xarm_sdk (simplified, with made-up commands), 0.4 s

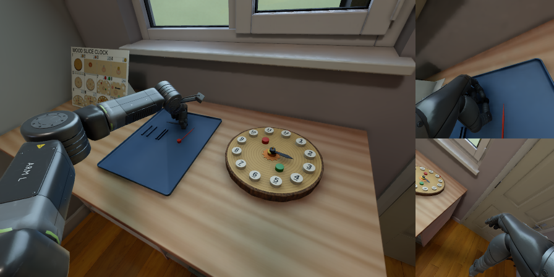R 300 -379 362, 0 0 -100, 100 0 0, 96, tips 15 -12 123, 21 106 124, 4 106 125, -13 107 122, -28 104 102. L 672 470 1, -1 0 -100, -88 -47 1, 4, tips 17 -33 106, 18 -60 108, 7 -44 66, -10 -41 59, -21 -40 53. Base. Head 29 30. Camera 173 43 467, 64 41 -65, 47 -88 -10
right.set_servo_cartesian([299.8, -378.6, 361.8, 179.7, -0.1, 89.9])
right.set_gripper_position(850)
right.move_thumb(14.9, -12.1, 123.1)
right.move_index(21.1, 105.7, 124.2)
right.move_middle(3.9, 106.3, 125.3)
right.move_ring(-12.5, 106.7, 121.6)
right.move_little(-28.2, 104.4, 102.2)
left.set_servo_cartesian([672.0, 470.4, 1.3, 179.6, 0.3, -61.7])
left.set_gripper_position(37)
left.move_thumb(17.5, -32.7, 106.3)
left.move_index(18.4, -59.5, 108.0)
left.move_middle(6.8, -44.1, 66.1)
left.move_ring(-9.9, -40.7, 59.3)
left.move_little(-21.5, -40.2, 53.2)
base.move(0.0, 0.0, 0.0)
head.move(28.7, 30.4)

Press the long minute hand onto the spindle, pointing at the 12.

right.set_servo_cartesian([299.8, -378.6, 361.7, 179.7, -0.2, 89.9])
left.set_servo_cartesian([649.5, 469.9, 1.4, 179.6, 0.4, -83.8])
left.set_gripper_position(5)
left.move_thumb(17.5, -34.9, 105.1)
left.move_index(19.1, -55.6, 106.0)
left.move_middle(6.8, -44.2, 66.9)
left.move_ring(-10.0, -40.8, 59.2)
left.move_little(-21.2, -40.2, 53.1)
head.move(28.6, 30.4)
